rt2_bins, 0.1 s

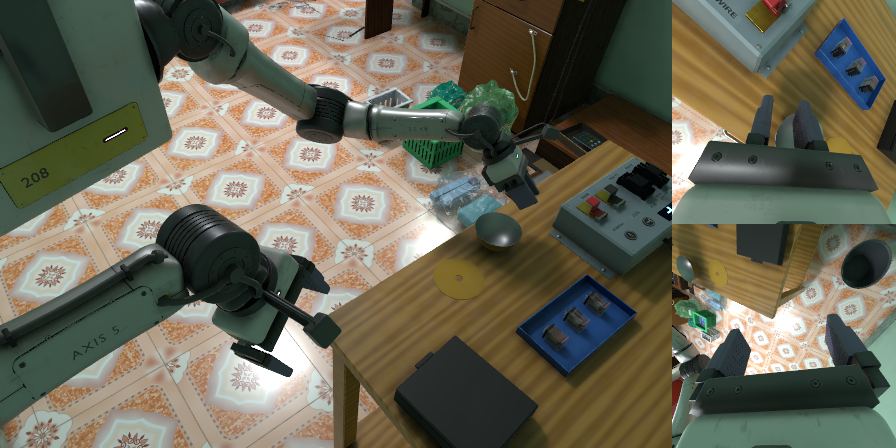R 486 28 313, 21 36 -91, 29 -91 -29, 94. L 520 636 94, 73 8 -68, 32 -92 23, 28. Base. Camera 742 -179 849, -45 49 -74, 74 67 0

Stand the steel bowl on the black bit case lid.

0 128 128 128 128 128 128 0 128 128 128 128 128 128 180 128 128 128
